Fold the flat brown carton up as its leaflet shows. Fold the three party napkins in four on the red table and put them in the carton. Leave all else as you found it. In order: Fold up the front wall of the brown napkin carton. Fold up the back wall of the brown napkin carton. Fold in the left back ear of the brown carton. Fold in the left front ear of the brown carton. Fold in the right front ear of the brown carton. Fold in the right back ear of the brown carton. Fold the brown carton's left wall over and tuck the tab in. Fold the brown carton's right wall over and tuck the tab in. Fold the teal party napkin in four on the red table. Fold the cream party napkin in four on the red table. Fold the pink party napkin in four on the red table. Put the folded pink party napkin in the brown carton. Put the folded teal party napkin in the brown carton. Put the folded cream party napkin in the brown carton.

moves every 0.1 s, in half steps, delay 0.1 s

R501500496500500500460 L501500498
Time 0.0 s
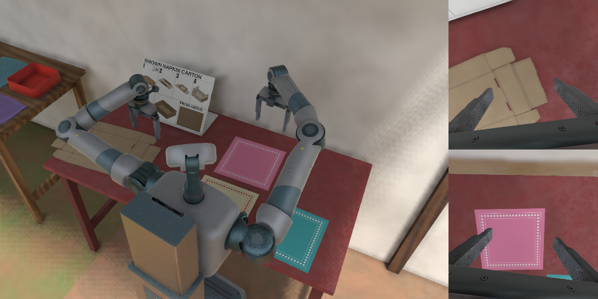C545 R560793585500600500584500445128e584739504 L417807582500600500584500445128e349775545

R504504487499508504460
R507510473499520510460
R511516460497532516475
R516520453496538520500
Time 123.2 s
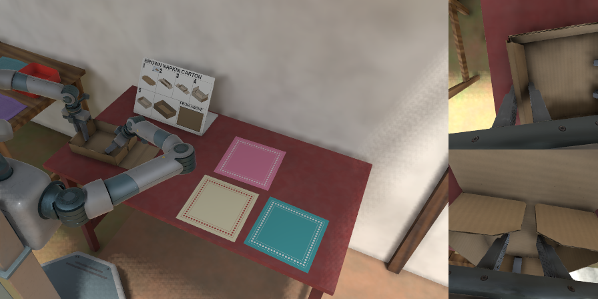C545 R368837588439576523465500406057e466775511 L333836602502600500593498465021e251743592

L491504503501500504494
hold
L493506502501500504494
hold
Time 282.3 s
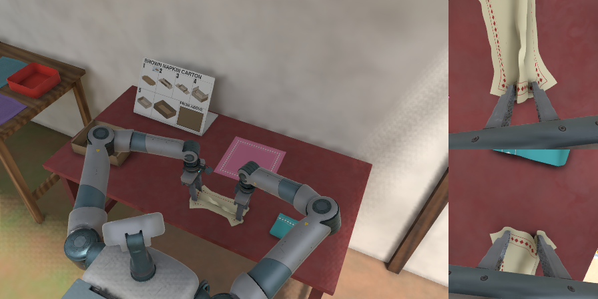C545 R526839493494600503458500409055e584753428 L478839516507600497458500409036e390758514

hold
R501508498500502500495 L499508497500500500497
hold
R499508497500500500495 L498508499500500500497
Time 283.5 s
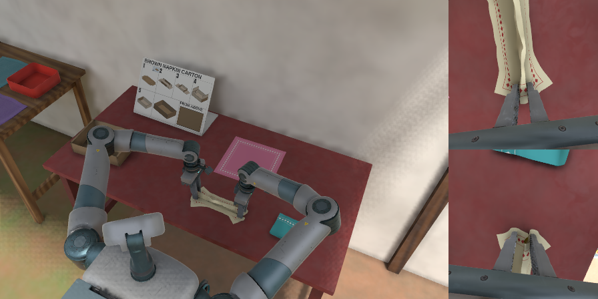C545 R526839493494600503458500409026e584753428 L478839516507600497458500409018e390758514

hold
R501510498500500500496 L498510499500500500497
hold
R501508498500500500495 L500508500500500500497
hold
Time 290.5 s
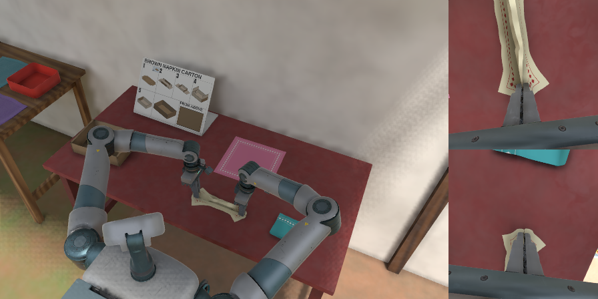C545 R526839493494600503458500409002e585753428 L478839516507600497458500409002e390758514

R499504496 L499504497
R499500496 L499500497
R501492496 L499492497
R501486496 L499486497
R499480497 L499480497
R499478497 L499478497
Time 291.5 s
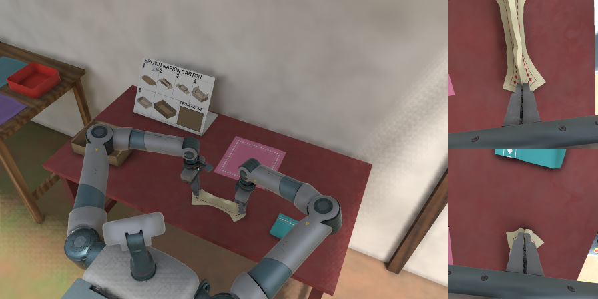C545 R526834493494600503458500409002e585750427 L478834516507600497458500409002e389755513

R501478498 L501478498
R501480498 L499478497
R499480497 L498478499
R499480497 L498480499
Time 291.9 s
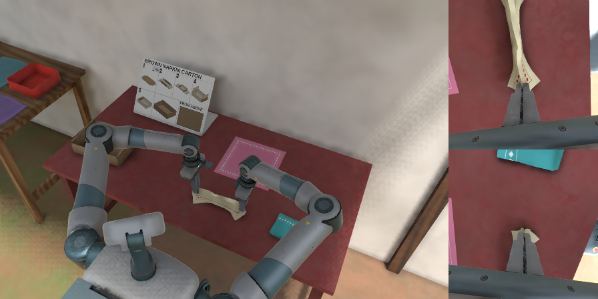C545 R527830493494600503458500409002e585748427 L478830515507600497458500409002e389754513

R501482498 L500484500
R501486498 L501488498
R501492498
L499496497499500502500
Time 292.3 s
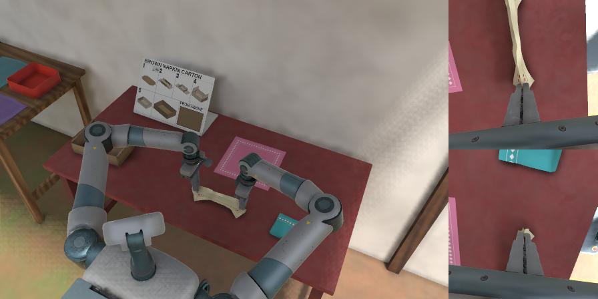C545 R527827493494600503458500409002e585747426 L478827516507600497458500409002e389753513

hold
hold
hold
hold
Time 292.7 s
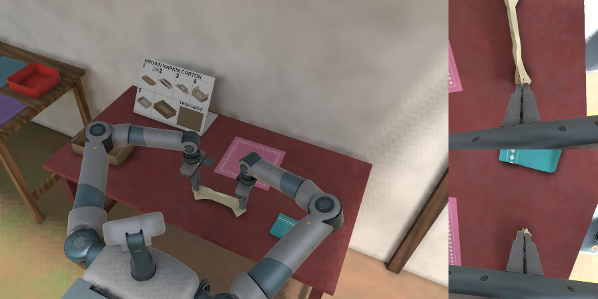C545 R527827493494600503458500409002e585747426 L478827516506600497458499409002e389752513

hold
R501490498 L501490498
R500478500 L501478498
R502464501 L502464501e504476495
R503456503 L501456504
R504454506 L504454508
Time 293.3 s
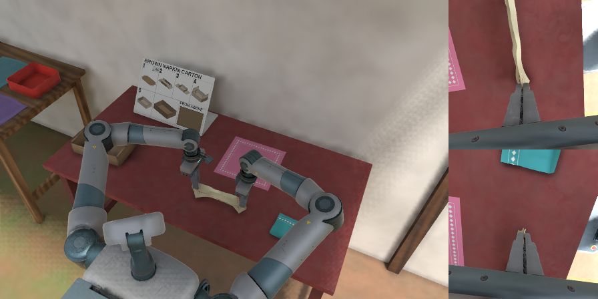C545 R527822493494600503458500409002e584745426 L478822516506600497458499409002e389749512

R506454513 L506456513
R510458520e485478508 L510458522
R515462530 L513462530
R518468535 L517466537
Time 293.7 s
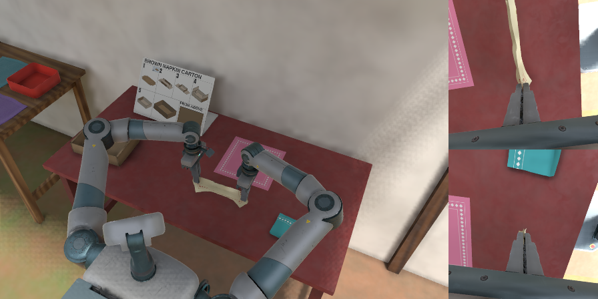C545 R528815496494600503458500409002e583741426 L479815519506600496458499409002e391746512

R518474540 L518474540
R520480542 L520480542
R520486542 L520486542
R522490543 L521492545e532498500
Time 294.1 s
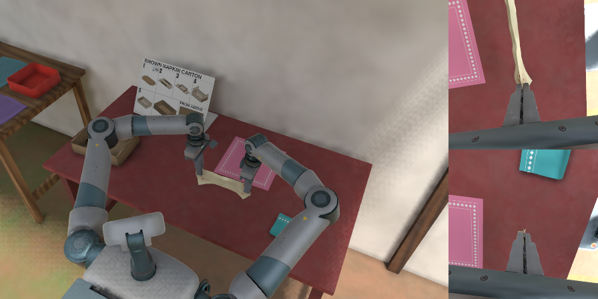C545 R532811503493600502458499409002e580741429 L482811526506600496458499409002e395746512

R522494543 L521494545e532500500
R519496538 L518496540e530500499
R515498530 L513498530e525502500
R507500517 L507500517e519502500
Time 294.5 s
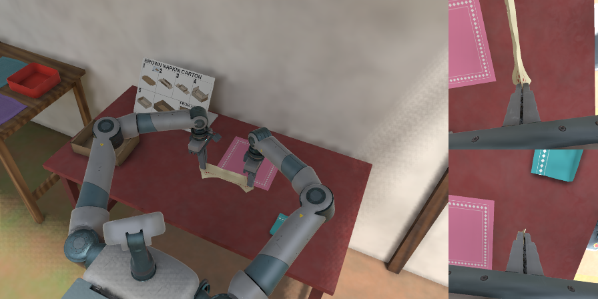C545 R535810510493600502458499409002e577742432 L486810533506600496458499409002e400746512

R504500508 Le511500499
hold
hold
hold
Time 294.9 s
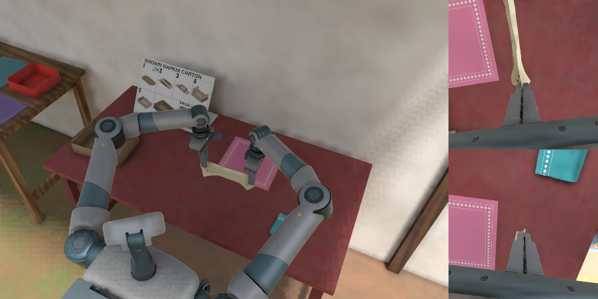C545 R535810511494600503458500409002e577742432 L486810534506600497458499409002e400745512

hold
hold
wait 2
R502514501504500499500 L501514503503500499500
R503530505508500496500 L503530505508500496500
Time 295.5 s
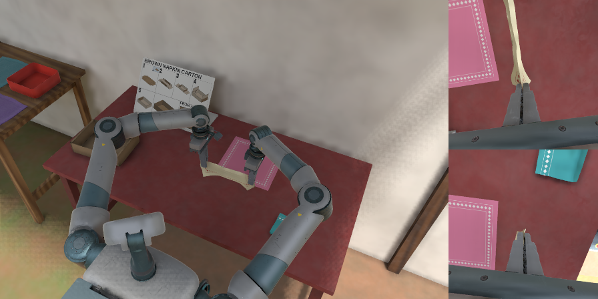C545 R535810512494600503458500409002e577742432 L486810534506600497458500409002e400745512

R504544506512500496500 L504544508513500494500
R504550508515500492500 L504550506515500492500
R502546501518500491500 L501546503518500491500
R498542493520500490500 L497542495520500490500
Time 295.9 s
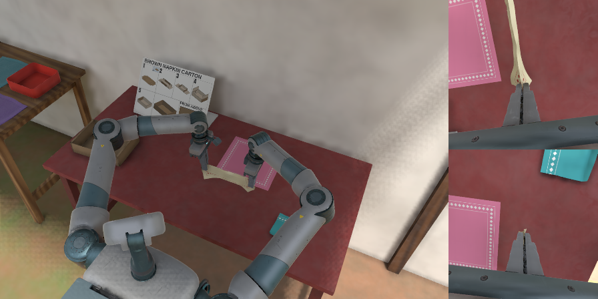C545 R536817513497599510458508410002e579745431 L487818536510599504458508410002e397749513

R496536486522500490500 L494536487522500490500
R494532481522500490500e520494477 L492532480522500490500
R490530478522500490500e518492478 L490530478522500490500
R489528475522500490500e517496480 L489528477522500490500
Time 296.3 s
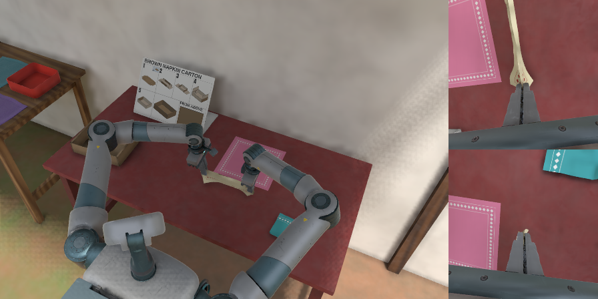C545 R535823511503597523459522412002e583744427 L486823534515597517459521411002e391751513

R489528475522500490500e516500482 L489528475522500490500
R488528473522500490500 L488526473522500490500
R489526471522500490500 L487526470520500490500e473504498
R485524468520500490500 L485524468521500488500
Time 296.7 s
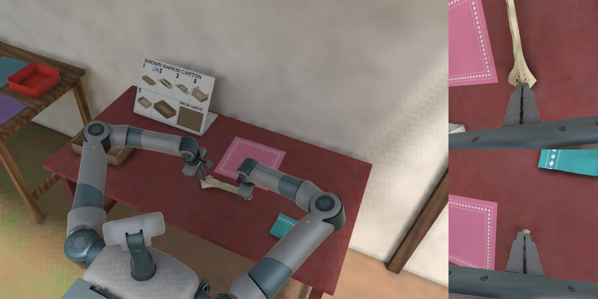C545 R534827507509593535460535415002e585744424 L484827530520594529461534415002e386752512

R484524465520500490500 L484524465520500490500
R483524463520500490500 L485524463522500490500
R483526461522500490500 L483524463522500490500
R482526460522500490500 L482526460522500490500
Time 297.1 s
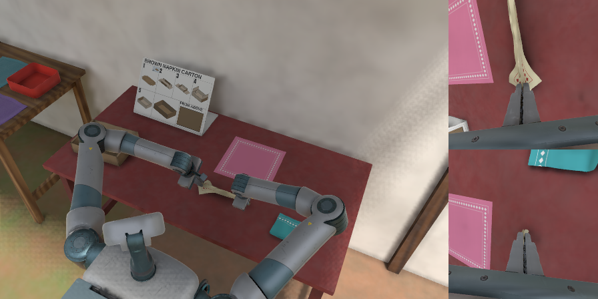C545 R531831501514588546463547420002e587746423 L481831524526588540463547420002e382754512

R481526456522500490500 L481526456522500490500
R479524455520500490500 L480526453520500490500
R480522460518500491500 L482522458518500491500
R483516467513500494500e494518513 L486516466513500494500
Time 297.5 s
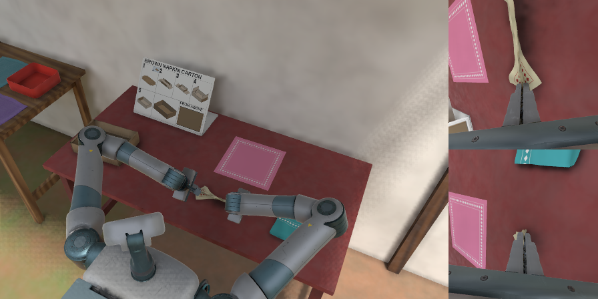C545 R528835494518581556466558426002e587750424 L478835517530581549466558426002e381759513

R490510478508500496500e496506507 L490510478509500497500
R496506488e499498502
hold
hold
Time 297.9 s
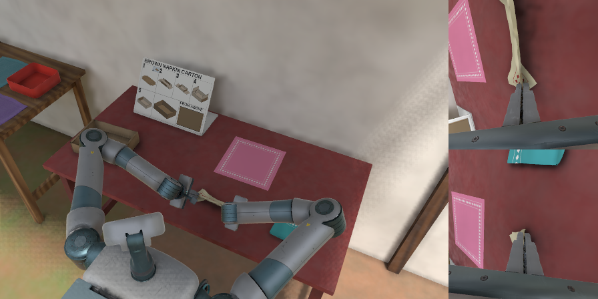C545 R527836492519579558467561428002e587751425 L477836515532579553467561428002e381761513

hold
R501492503503500499500 L501492503503500499500
R504482506504500499500 L504482508
R507470511507500498500 L506470515505500497500
R510464516508500496500 L506464519508500496500
R512464521508500496500 L510464522508500496500e495476496
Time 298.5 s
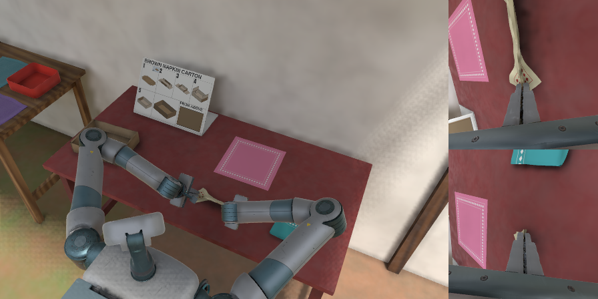C545 R527833493520577560467563430002e587750424 L478833516532578554467563429002e381759513

R515466526508500496500 L510466527510500495500e499476496
R517470531509500497500 L513470532510500495500e497480497
R520474534510500495500 L515472537510500495500e499488497
R522476537510500495500 L517474539510500495500
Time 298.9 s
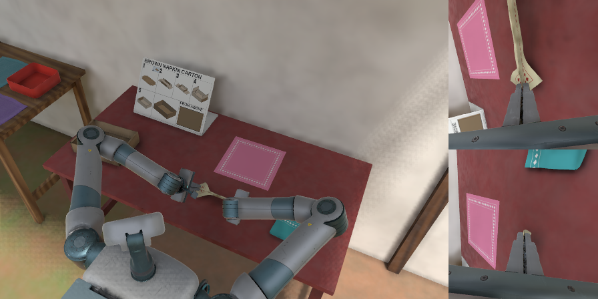C545 R530827498521574563468567433002e587747423 L479828521534574558469567432002e380756512

R521480539510500495500 L518480542509500497500
R521490539510500495500e497498501 L517490539509500497500
R518502535 L517500537509500497500
R514516528508500496500 L512516527
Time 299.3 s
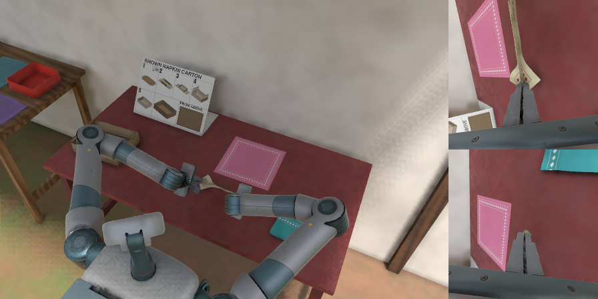C545 R533824504523570567470571436002e587747423 L482825528536571561470571436002e381757512

R508526515 L507526517505500497500
R499532497503500499500 L499532497
R492534480 L492534480500500500500
R485532468497500501500 L485532468
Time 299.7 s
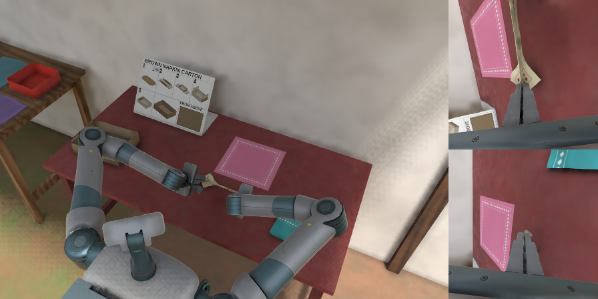C545 R534828507524568569471573438002e587750424 L484828531537569563471572437002e381760513

R483530461 L483530461497500501500
R482526460497500501500 L482526458
R482522460497500501500e496506505 L482522458497500503500e503504503
R480520460495500503500 L482520458495500503500e502500501
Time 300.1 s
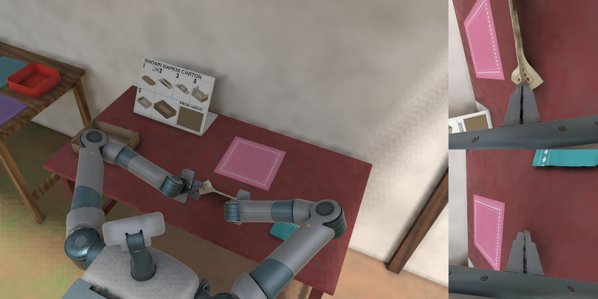C545 R532832502524569568471572437002e587754425 L481833525537570562471572437002e381763513

R480518460 L482518458
R482514465496500501500 L485514463
R487510470 L489510471497500501500
R492506480497500501500 L491506482
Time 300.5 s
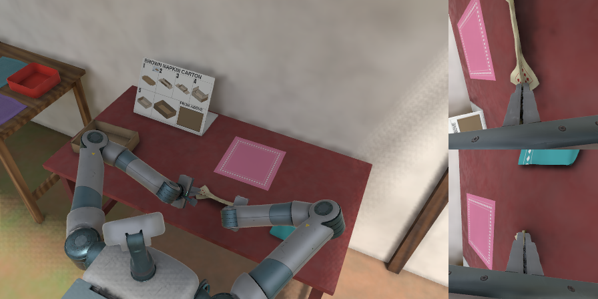C545 R528835495523571566470570435002e587755426 L478836519536571560470570435002e381764513

L495502490
hold
hold
hold
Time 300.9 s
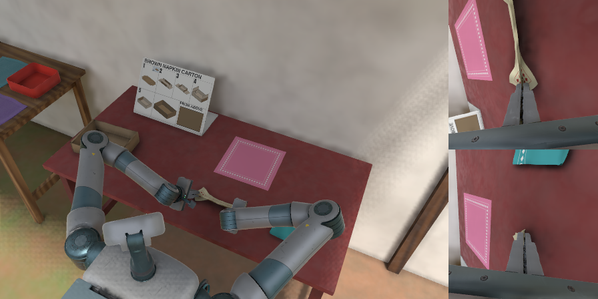C545 R528836494522572566470569435002e587755426 L477836517535572560470569435002e381764513

R497498501 L503500497
R495496503 L508496496
R490492505498500499500 L512494496499500502500
R488492504 L515492494497500501500
R487490506497500501500 L515490492
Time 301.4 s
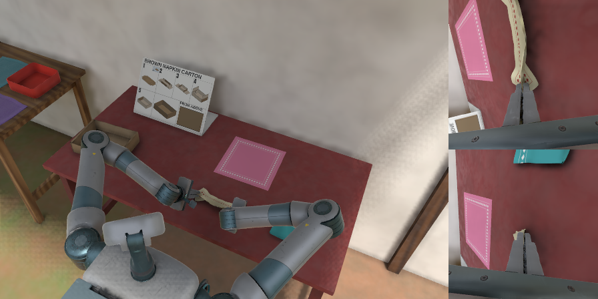C545 R527835494522572565470569434002e586754427 L478835517535572560469569434002e382764514

R487492506 L515490492
R485490508497500501500 L515490492497500501500
R485490508 L515492492
R487492506 L513492494
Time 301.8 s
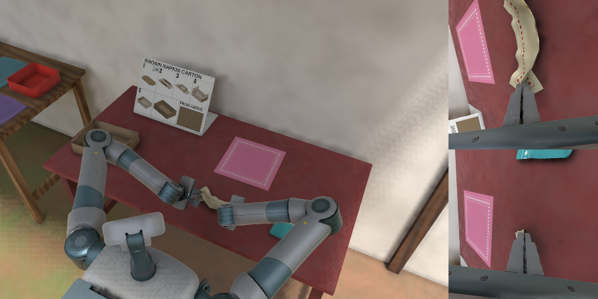C545 R525833496522573564469568433002e584752429 L481834516535573558469568433002e386762514

R491494503 L510494495
hold
hold
hold
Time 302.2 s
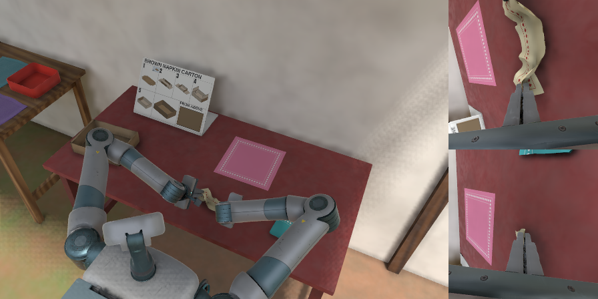C545 R523832497522574564469568433002e583752430 L483833515534574558469567433002e387761514

hold
hold
hold
hold
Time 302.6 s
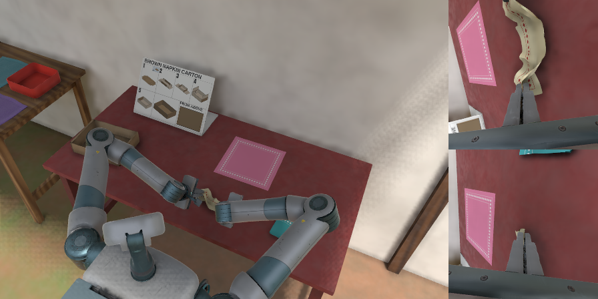C545 R523832497522574564469568433002e583752430 L483833515534574558469567433002e387761514

R504488493494500504500 L494488498495500503500
R508474488487500506500 L488474498488500504500
R512458483480500508500e516442463 L480456498480500508500
R512452477475500511500 L475452494475498511500
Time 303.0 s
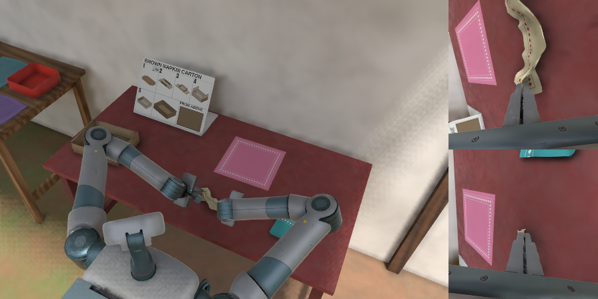C545 R524829495520578560467563429002e585748427 L481829515533578554467563430002e385757513

R508454475473500512500 L477454488473500512500
R505464472472500514500 L479464480470500513500
R497474470472500514500 L482472473470500513500
R493480464470500513500 L482478467470500513500e493462489
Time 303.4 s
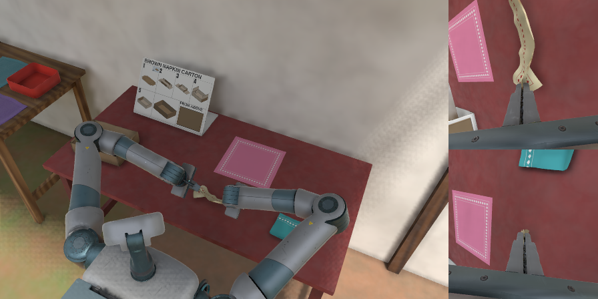C545 R525823491514587547463549421002e587740421 L478823513527587541464549421002e380750511

R486480460470500513500 L480482460470500513500
R482482454470500513500 L478484457470500513500
R478486451472500514500 L476486452470500513500
R477488448472500514500e498486493 L477488450472500514500
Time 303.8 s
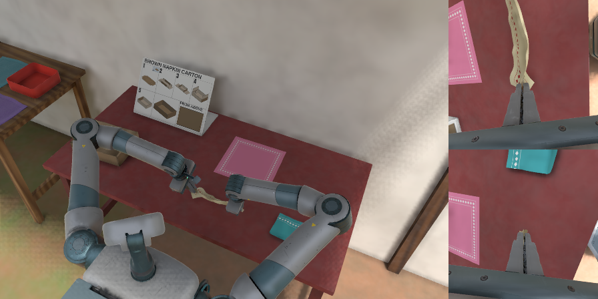C545 R523819485507594532460532414002e587737418 L474820507520594526461532414002e379745510

R475490448470500513500 L475490448472500514500
R474492445470500513500 L475492448472500514500
R474496445470500513500 L475494449470500513500
R475498448470500513500 L475498449470500513500
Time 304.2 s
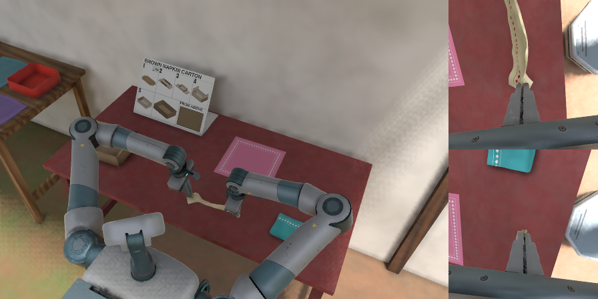C545 R519818476500599517458515410002e587736418 L470818499513599511459515410002e379744509

R477500448470500513500 L477500450470500513500
R478502451470500513500 L477502450470500513500
R477504450472500514500 L478504451470500513500e508504503
R478506451470500513500 L477504450470500513500
